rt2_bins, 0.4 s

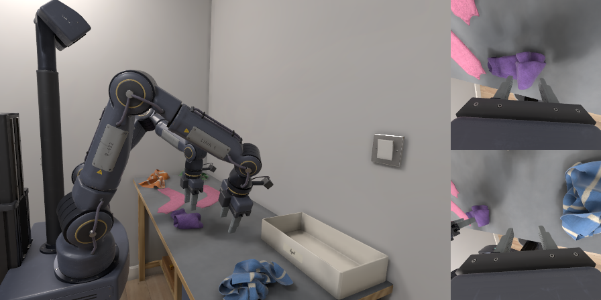R 437 -257 911, 0 42 -91, 0 -91 -42, 53. L 422 51 862, -2 17 -98, 7 -98 -18, 55. Base. Camera 94 -906 1231, 44 89 -14, 90 -44 4

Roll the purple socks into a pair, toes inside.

0 128 128 128 128 128 128 132 127 125 127 131 127 125 128 128 128 128
